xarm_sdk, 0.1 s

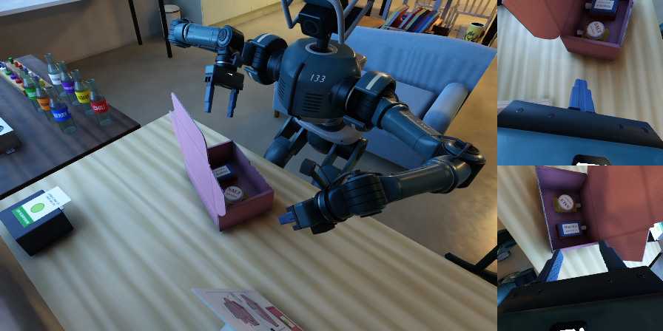R 397 -83 195, 53 32 -79, 85 -24 48, 68. L 524 283 138, 14 -61 -78, -95 15 -29, 0. Base. Camera 870 500 671, -53 -51 -68, -71 71 2
right.set_servo_cartesian([397.5, -82.6, 194.6, 148.7, -23.2, 87.7])
right.set_gripper_position(528)
left.set_servo_cartesian([524.0, 283.0, 138.2, -159.9, -33.9, -110.6])
left.set_gripper_position(0)
base.move(0.0, 0.0, 0.0)

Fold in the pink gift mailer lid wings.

right.set_servo_cartesian([423.3, -126.2, 198.8, 150.5, -33.3, 74.7])
left.set_servo_cartesian([535.9, 268.9, 153.9, -161.2, -40.5, -98.4])
base.move(0.2, 0.0, 0.0)
